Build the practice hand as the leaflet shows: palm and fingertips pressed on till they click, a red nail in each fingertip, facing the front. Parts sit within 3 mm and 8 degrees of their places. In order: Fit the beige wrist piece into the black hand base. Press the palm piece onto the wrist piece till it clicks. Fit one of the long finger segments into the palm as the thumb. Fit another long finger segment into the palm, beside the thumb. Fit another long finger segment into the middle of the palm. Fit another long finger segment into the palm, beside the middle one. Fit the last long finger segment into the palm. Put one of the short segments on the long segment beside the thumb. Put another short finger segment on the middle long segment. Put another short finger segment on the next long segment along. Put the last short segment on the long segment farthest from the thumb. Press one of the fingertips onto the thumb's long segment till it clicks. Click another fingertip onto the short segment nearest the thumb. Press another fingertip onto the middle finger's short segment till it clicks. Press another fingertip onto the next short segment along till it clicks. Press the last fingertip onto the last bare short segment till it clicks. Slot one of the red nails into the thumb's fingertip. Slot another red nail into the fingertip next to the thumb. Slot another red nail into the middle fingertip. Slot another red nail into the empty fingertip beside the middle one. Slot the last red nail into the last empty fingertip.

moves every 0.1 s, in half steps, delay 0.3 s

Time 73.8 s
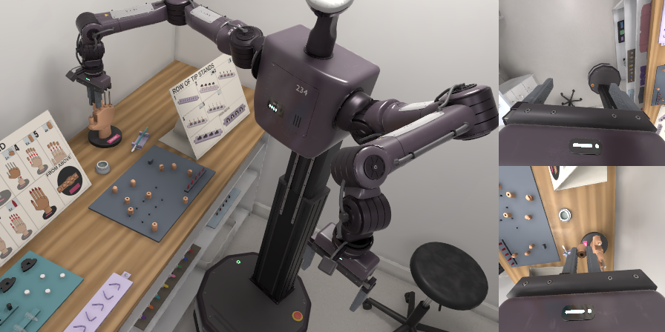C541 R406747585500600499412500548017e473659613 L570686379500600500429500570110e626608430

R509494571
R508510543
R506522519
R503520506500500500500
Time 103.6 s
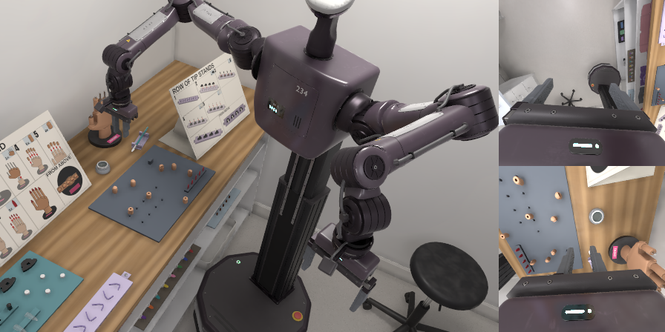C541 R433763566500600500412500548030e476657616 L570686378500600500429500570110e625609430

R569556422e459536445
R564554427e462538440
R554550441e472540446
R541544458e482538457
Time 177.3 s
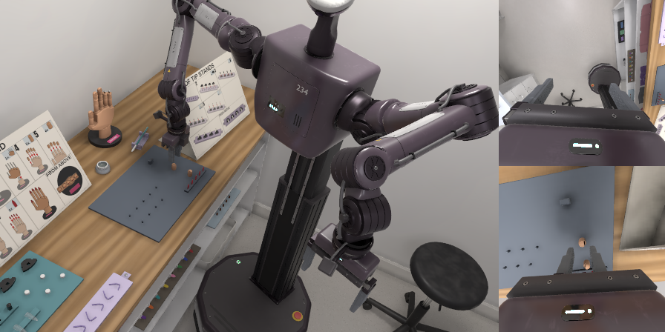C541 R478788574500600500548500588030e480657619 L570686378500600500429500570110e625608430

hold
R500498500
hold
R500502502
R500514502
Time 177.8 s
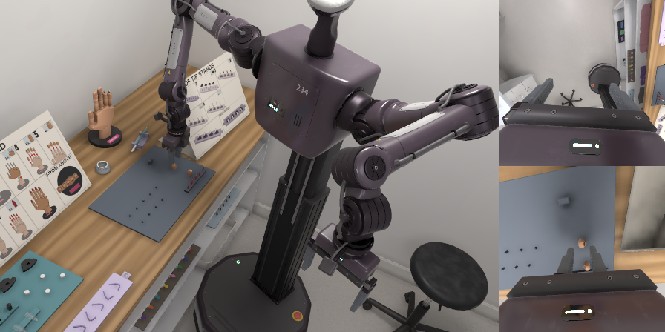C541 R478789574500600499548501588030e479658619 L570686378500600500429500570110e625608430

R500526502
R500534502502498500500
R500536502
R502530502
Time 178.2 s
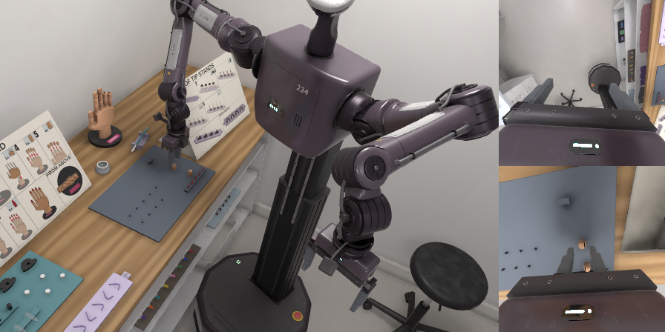C541 R478791574500600500548501588030e478659618 L570686378500600500429500570110e625608430

R502522502
R502514502
R502508500
hold
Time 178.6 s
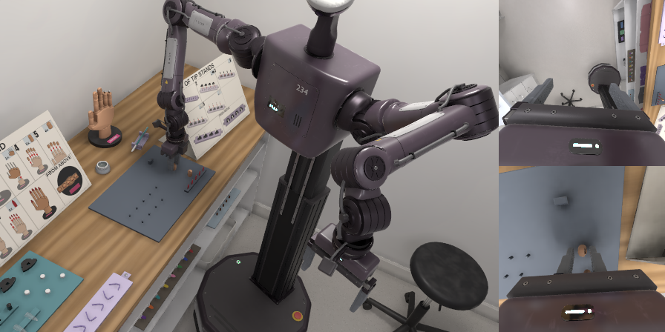C541 R478798574500600501547500588030e473663613 L570686378500600500429500570110e625608430

hold
R502500502500500500470
hold
hold
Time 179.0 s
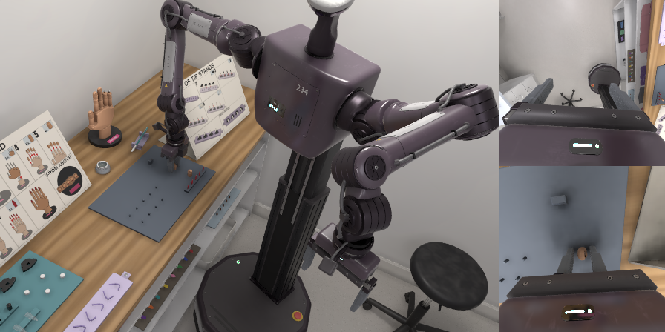C541 R478801574500600500547500588030e472665612 L570686378500600500429500570110e626608430

hold
hold
hold
hold
hold
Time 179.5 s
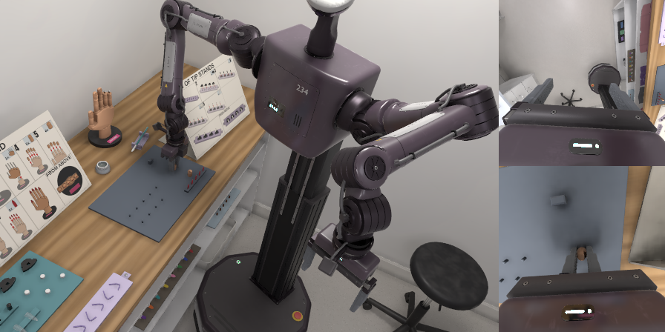C541 R478801574500600500547500588017e472665611 L570686378500600500429500570110e625608430

hold
hold
R500498502
R500500502
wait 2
R498480502
R493460507500504500500
R475442517500516500500
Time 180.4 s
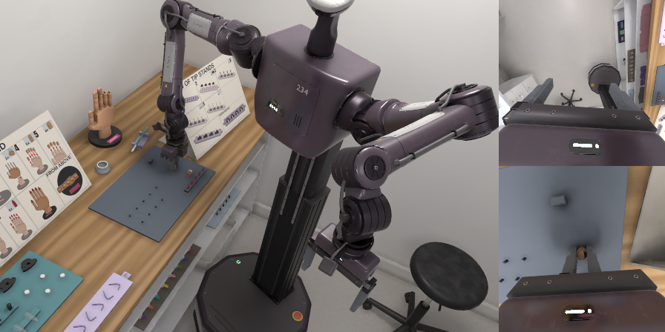C541 R478801574500600500547500588017e472665611 L570686378500600500429500570110e625608430

R455430529500528500500
R436422540500542500500
R423420547500556500500
R417420548500560500500
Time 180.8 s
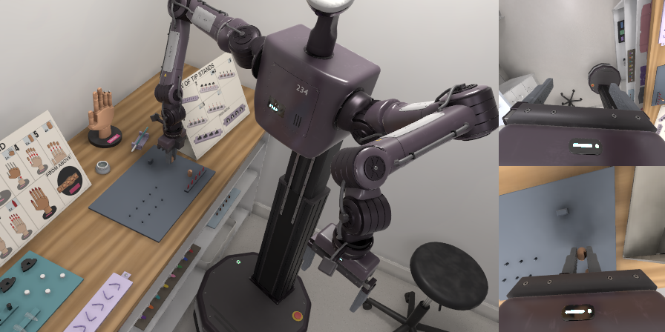C541 R473791577500600500554500584017e477659617 L570686378500600500429500570110e626608430

R416420548500562500500
R414422551500562500500
R414422551500562500500
R414422551500560500500
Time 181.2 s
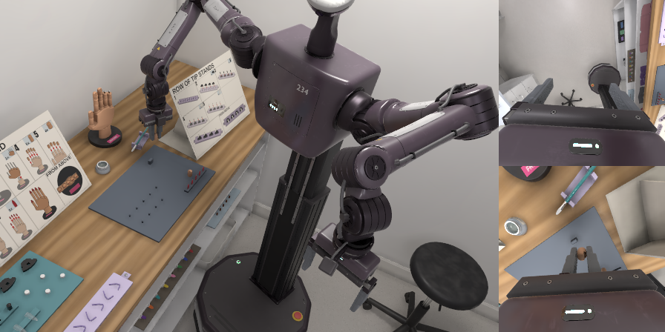C541 R456773587500600500584500555017e489651626 L570686378500600500429500570110e625608430

R416424550502560500500
R414426551502560500500e480516492
R414430551500560500500e468514484
R416440548500556500500e454500472
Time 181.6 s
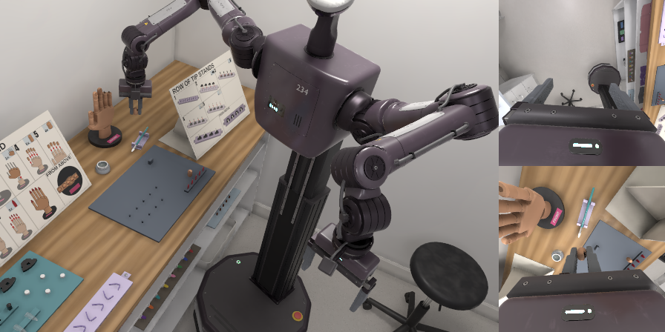C541 R437756598500600500599500510017e494649628 L570686378500600500429500570110e625608430

R421454547502550500500e447500465
R438482538502534502500e451510466
R456508527500520502500e460518471
R479524516500510502500e474518480
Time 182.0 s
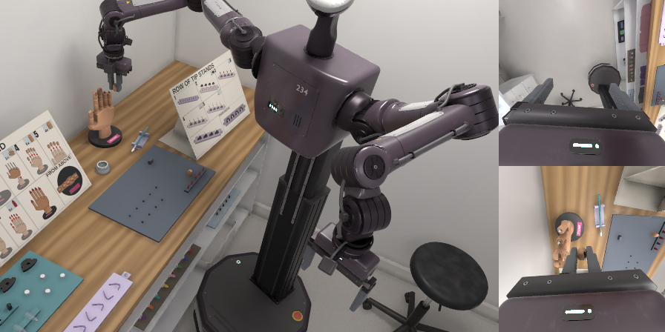C541 R419743608500600500596499471017e487650624 L570685379500600500429500570110e625608430

R493528507e486512488
R500522502e490506492
R504514501502500500500
R504506499
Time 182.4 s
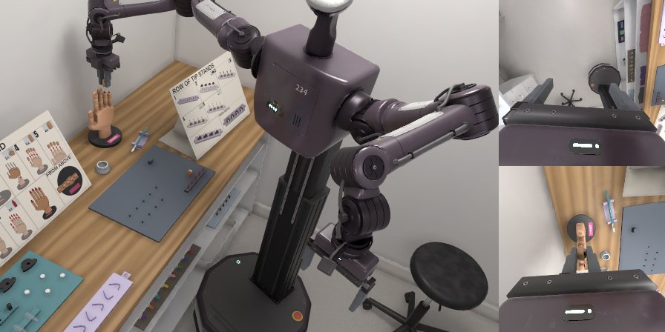C541 R408744614500600500588499453017e479653619 L570686378500600500429500570110e626608430

hold
hold
hold
hold
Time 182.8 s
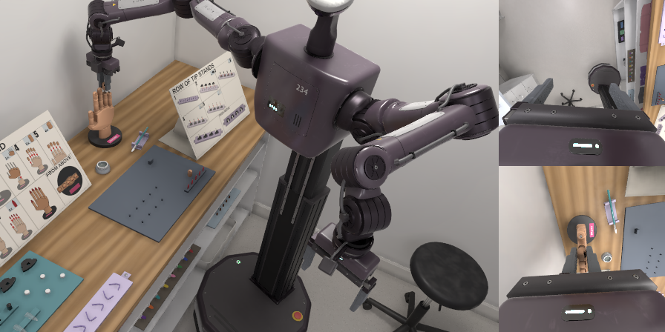C541 R408747614501600500588500453017e478654618 L570686378500600500429500570110e626608430

hold
hold
R506498499
hold
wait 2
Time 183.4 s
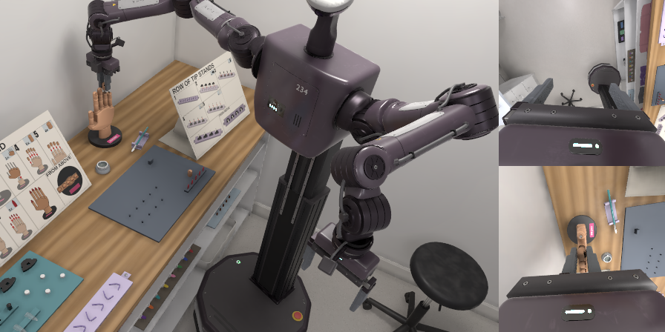C541 R408747614501600501588500453017e478654618 L570686379500600500429500570110e626608430

R500500500
R498504502498500502500
R500506502
R502504500
R504504499
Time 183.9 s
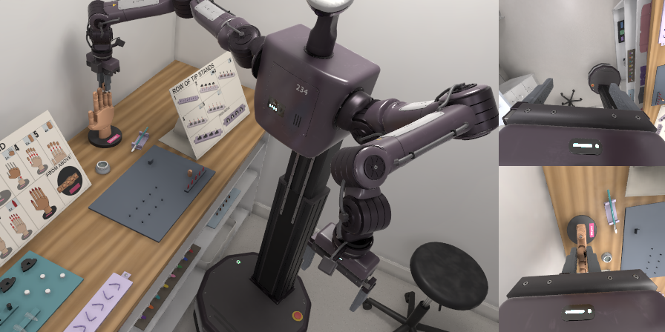C541 R408748614500600500588500453017e478654618 L570686378500600500429500570110e626608430

R504504499
R504504501
R504508501
hold
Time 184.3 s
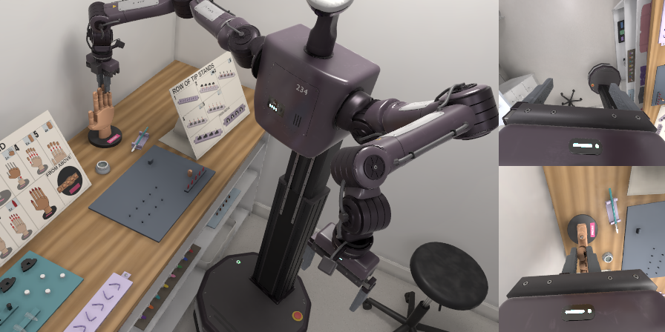C541 R408749614500600500588500453017e478654618 L570686378500600500429500570110e626608430

hold
hold
R504502501
R504496501
R504490499
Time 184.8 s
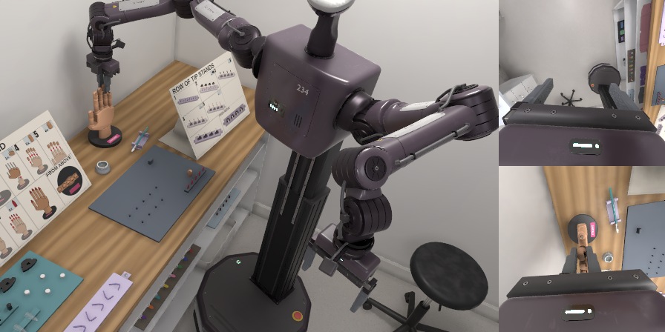C541 R408749614499600500588501453017e478654618 L570686378500600500429500570110e626608430

R504486499
hold
hold
hold
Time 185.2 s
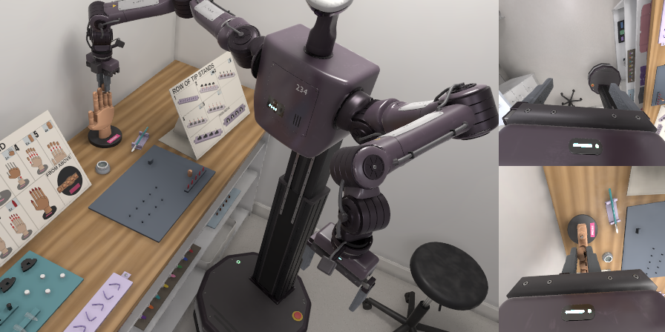C541 R408748614500600500588500453017e478654618 L570685379500600500429500570110e625608430

hold
hold
hold
R504502501
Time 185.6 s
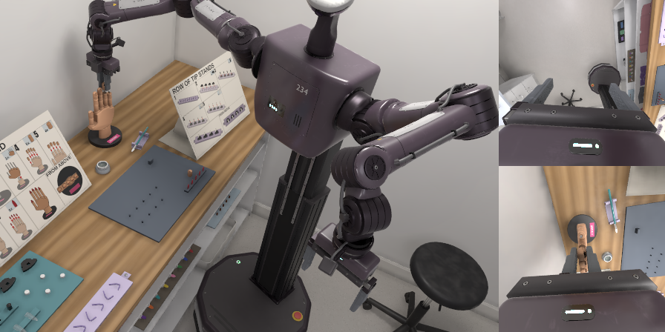C541 R408747614500600500588500453017e478654618 L570686378500600500429500570110e626608430

R504504501
R504506499
R504506499
R504504499
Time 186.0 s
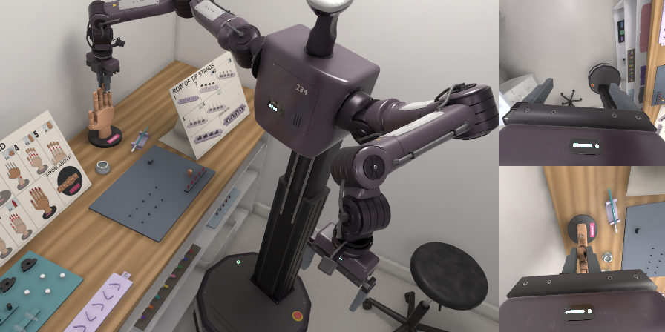C541 R408748615500600500588500453017e478654618 L570686378500600500429500570110e626608430

R504504501
R504506501
R503506504
hold
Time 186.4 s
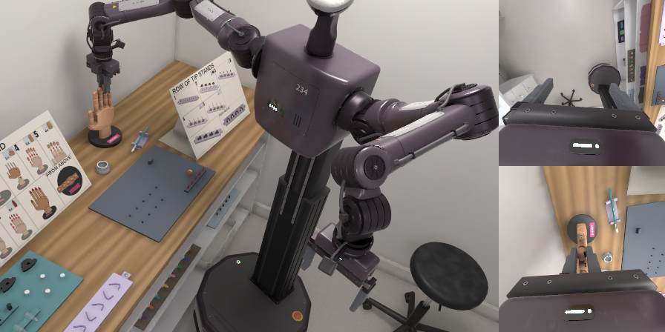C541 R408749614500600500588500453017e478654618 L570686378500600500429500570110e626608430

hold
R502508502
R502512502
R504518501
R504520501
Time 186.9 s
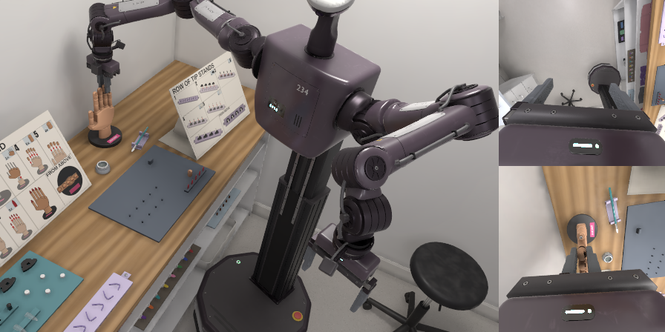C541 R408750614499600499588500453017e478654617 L570686378500600500429500570110e626608430

R502518502
hold
hold
R504508501
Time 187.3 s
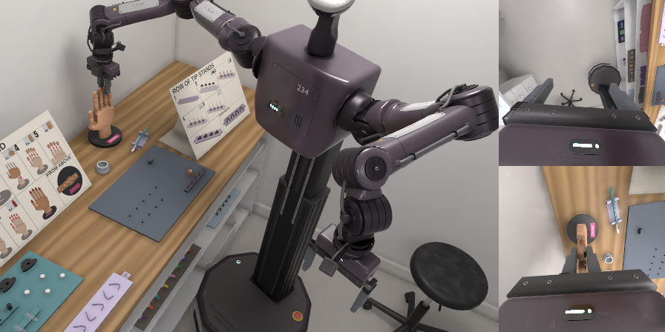C541 R408751614499600500588501453017e477654617 L570686378500600500429500570110e625608430

R504504501
R502500502
R504496501
hold
hold
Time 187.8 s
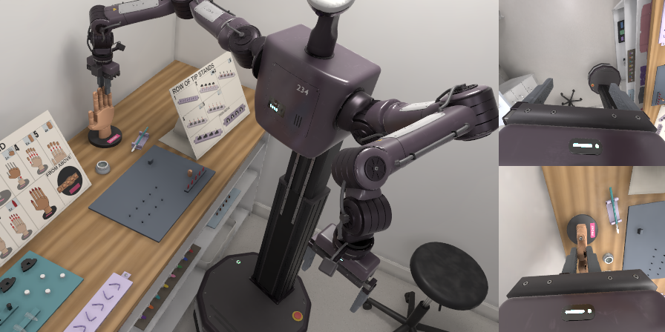C541 R408751614499600500588500453017e477655617 L570686378500600500429500570110e625608430

hold
hold
R504498501500500500513
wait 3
R502500500
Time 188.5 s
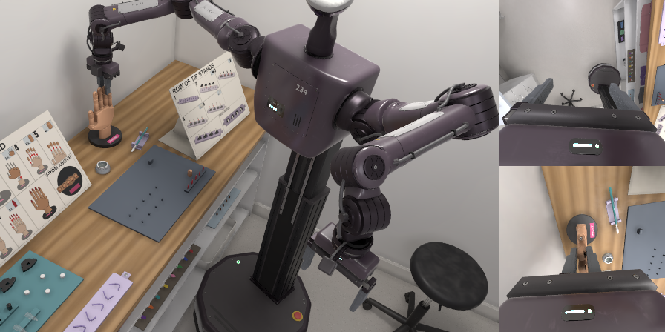C541 R408751614500600500588500453017e477654617 L570685378500600500429500570110e626608430

hold
hold
hold
hold
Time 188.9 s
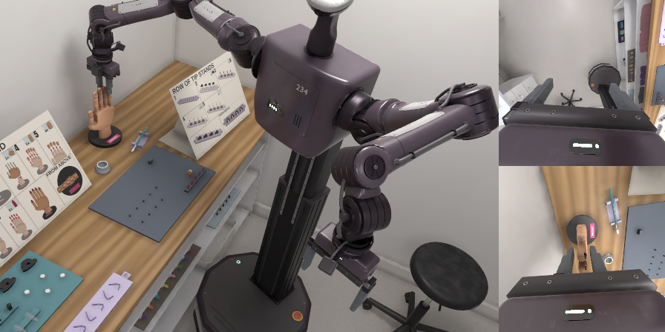C541 R408751614500600500588500453030e477655617 L570685379500600500429500570110e626608430

R504480499
R504458501
R508434500500496500500
R514416497500492500500
R528414497500486500500e525458514
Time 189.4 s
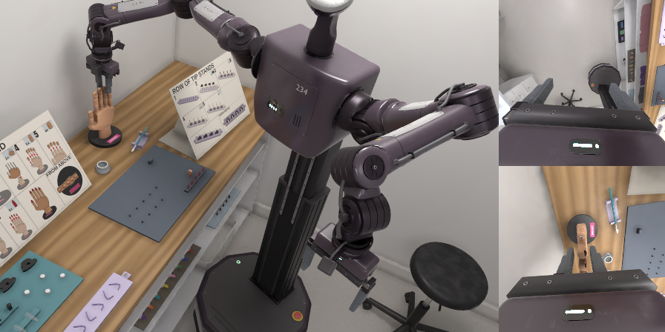C541 R408749614500600500588500453030e478654617 L570686378500600500429500570110e626608430

R545426491500478500500e535434514
R566454485500470500500e549422513
R585482478500466500500e559420511
R603510473500462500500e563440512
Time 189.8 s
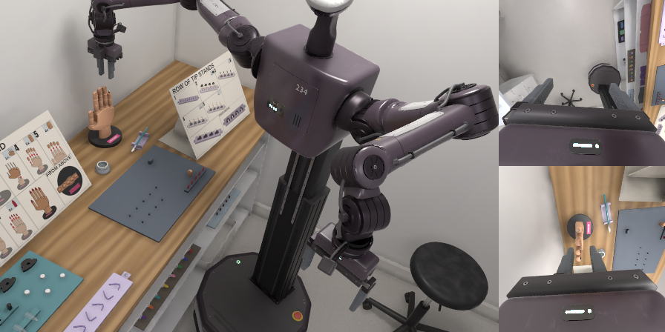C541 R412732614500600500592500461030e483648621 L570686379500600500429500570110e626608430

R610532469500458498500
R607548466498456498500
R600554461498456500500
R598558457500456500500
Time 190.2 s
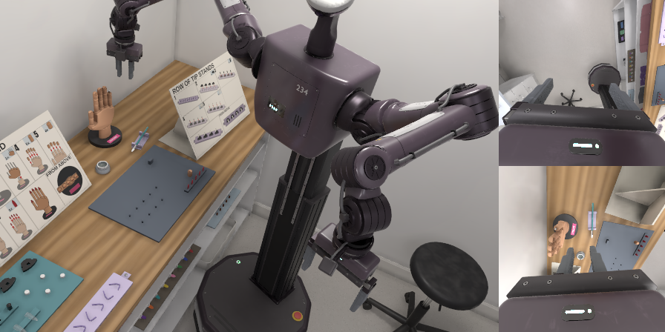C541 R431730608500600501599501488030e496631624 L570686378500600500429500570110e625608430

R595560454500456500500
R592562450500454500500
R590560447500456500500
R587562443500456500500
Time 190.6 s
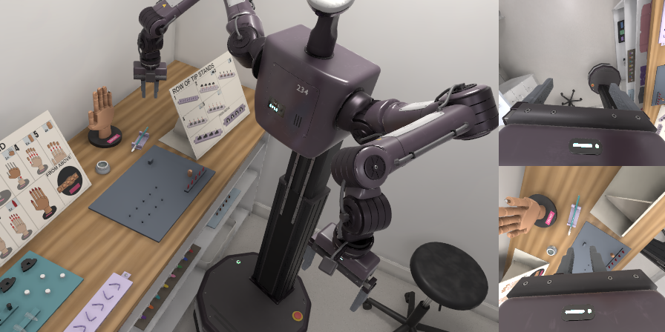C541 R453743599500600500598500522030e506627626 L570686378500600500429500570110e625608430

R582564440500456500500e453536497
R578568439500456498500e438552495
R574570439500456500500
R569574442498458500500
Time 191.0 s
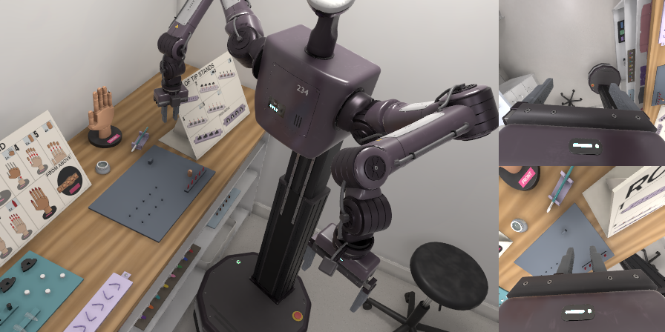C541 R473757587500600501584500554030e502629625 L570686378500600500429500570110e625608430

R557576448498462500500
R542570462500472500500
R530560474500484500500
R518548486500492500500
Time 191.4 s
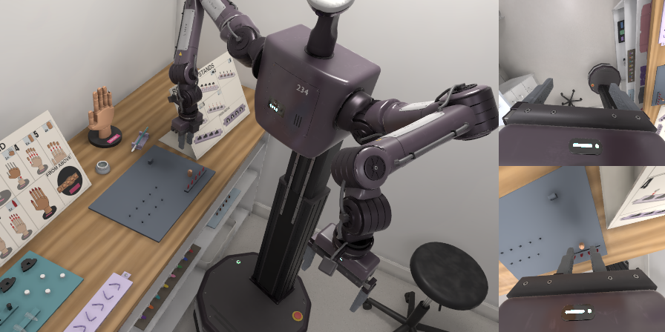C541 R489773573500600500561500579030e487642622 L570686378500600500429500570110e625608430

R507536495
R502524500
R502514502
R502506502
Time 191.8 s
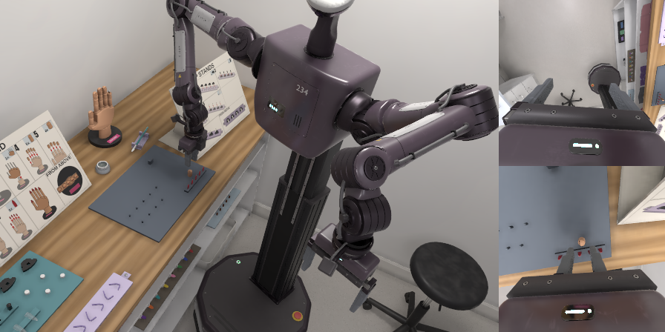C541 R494786568500600500552500585030e476658616 L570686378500600500429500570110e625608430

hold
hold
hold
hold
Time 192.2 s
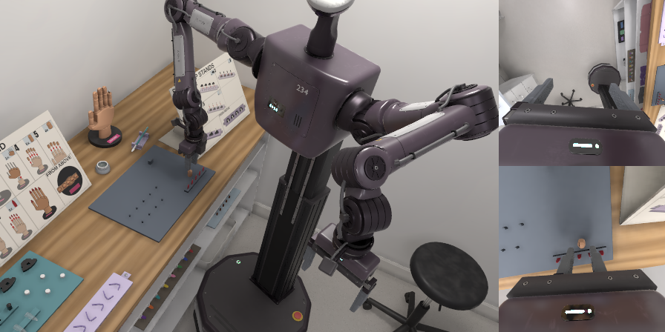C541 R494789568500600500552500585030e474661614 L570686378500600500429500570110e625608430

R498500502
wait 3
R502512500
R502526500500498500500
R502534500
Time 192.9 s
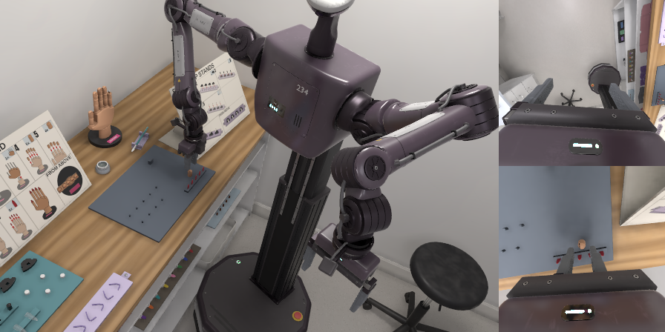C541 R494789568500600500552500585030e474661615 L570686378500600500429500570110e625608430

R502538500
R502532502
R502524502
R502516502
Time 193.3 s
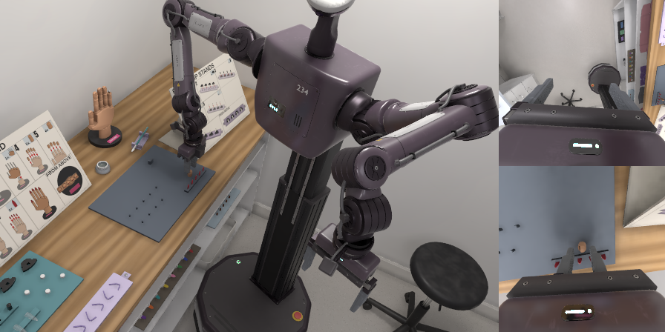C541 R493793568500600500551500586030e473665613 L570686378500600500429500570110e625608430

R502510502
R502504502
hold
hold
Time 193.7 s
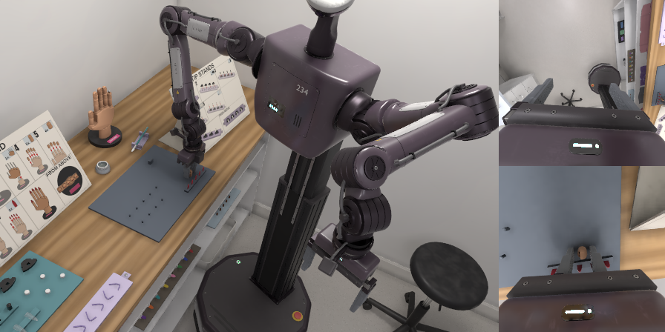C541 R493800567500600500551500586030e471670610 L570686378500600500429500570110e625608430

R502500502498500500470
hold
hold
hold
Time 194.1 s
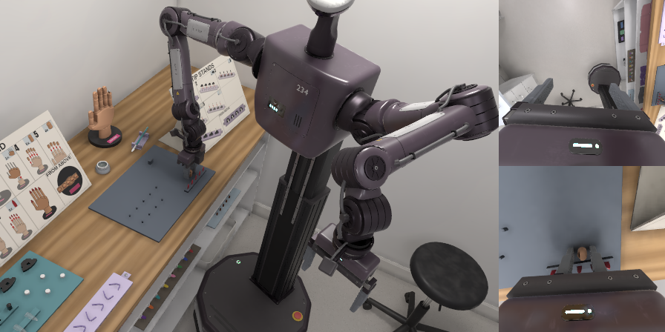C541 R494801567500600500551500586030e471670610 L570686378500600500429500570110e625608430

hold
hold
hold
hold
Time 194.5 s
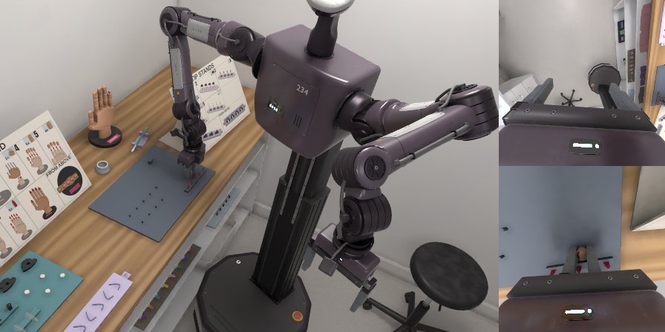C541 R494801568500600499551500586017e472670610 L570686378500600500429500570110e625608430

R500482502
R496462503500498500500
R484440511500492500500
R470424522500482500500
R455414531500468500500
R444410537500458500500e556414538
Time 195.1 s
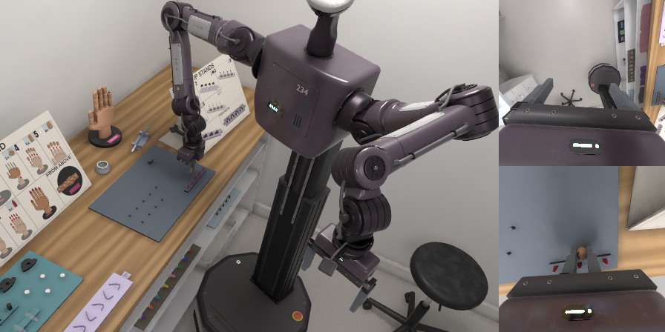C541 R493795568500600499550500587017e472667612 L570686378500600500429500570110e625608430

R437410542500452500500e563420533
R431412545500452500500e561428523
R428418548500452500500e556438516
R424420549500450500500e551450511
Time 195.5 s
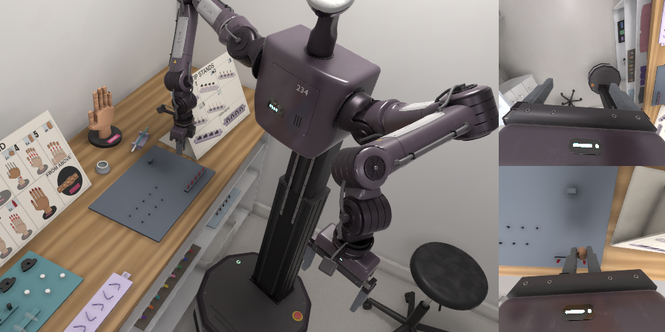C541 R483779574500600500530500595017e482648620 L570686378500600500429500570110e625608430

R420424552500450500500
R418430552500452500500
R417436554502452500500
R415442557502450500500
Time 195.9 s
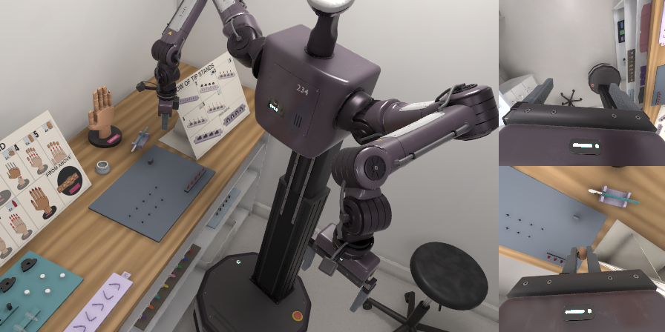C541 R465758585500600499488501599017e495633624 L570686378500600500429500570110e625608430

R411448557500450500500
R406456561500452500500
R406468562500452500500e461512485
R404478563500452502500
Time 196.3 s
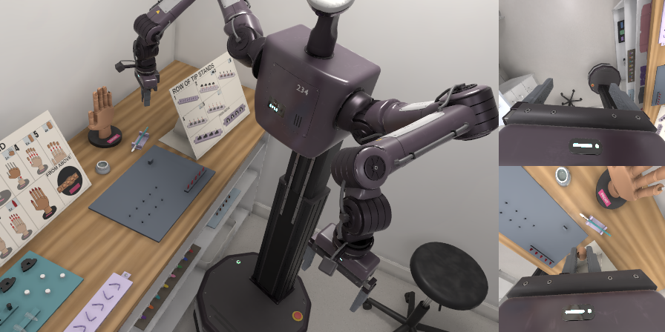C541 R448745596500600500456500590017e498627623 L570686378500600500429500570110e625608430

R406496561500454502500
R415516555500458502500
R436534540500470502500
R460542528500482502500
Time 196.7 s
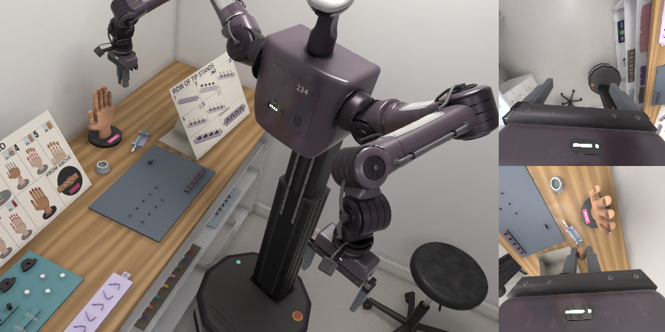C541 R423738611500600500423500564017e490628619 L570686378500600500429500570110e625608430

R483540515
R497532507502496502500
R504522501
R504512499
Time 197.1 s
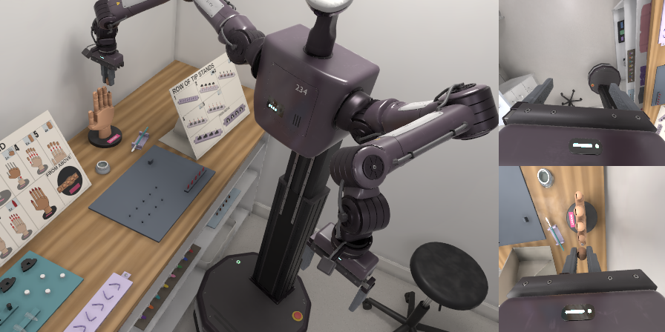C541 R410746619500600499412501548017e478639615 L570686378500600500429500570110e626608430

R504506499
hold
hold
hold
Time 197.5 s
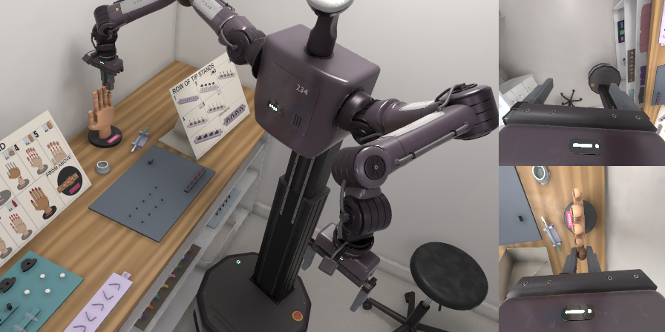C541 R410750620500600500412500547017e476643614 L570686378500600500429500570110e626608430

hold
hold
R504496499
R506496499
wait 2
